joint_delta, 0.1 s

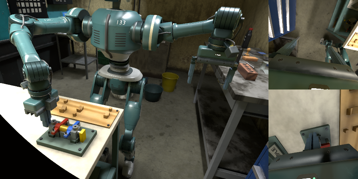R joints 94 15 -112 71 -80 73 -36, 540 -78 62, 0 -2 -100, -100 1 0, 2. L joints 4 104 6 104 106 -96 15, 356 467 253, 0 0 -100, 0 -100 0, 110. Torso joints 387. Base. Camera 936 336 488, -86 -19 -47, -26 96 7

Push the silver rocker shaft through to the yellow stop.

R498507504508502490497504 L501499499499500500498500 B500500501
